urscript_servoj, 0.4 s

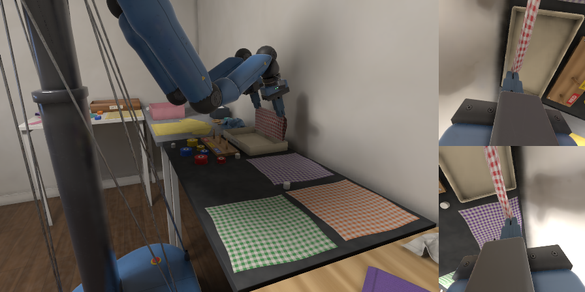R joints -26 29 88 -9 -99 -67, 613 5 954, 34 0 -94, 94 0 34, 2. L joints -2 22 100 -1 -102 -88, 612 199 954, 34 0 -94, -94 -1 -34, 2. Torso joints 687. Base. Camera 64 -836 1151, 31 89 -32, 94 -33 -1
servoj([-0.4514, 0.5071, 1.5397, -0.1538, -1.7326, -1.1710]) # right
rq_move(250) # right
servoj([-0.0378, 0.3776, 1.7538, -0.0150, -1.7864, -1.5304]) # left
rq_move(250) # left
set_torso([0.687])
set_base([0.000, 0.000, 0.0000])

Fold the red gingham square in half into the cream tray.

servoj([-0.5225, 0.6373, 1.2934, -0.1731, -1.6246, -1.0868]) # right
rq_move(251) # right
servoj([0.0788, 0.4357, 1.6408, 0.0216, -1.7285, -1.6334]) # left
rq_move(254) # left
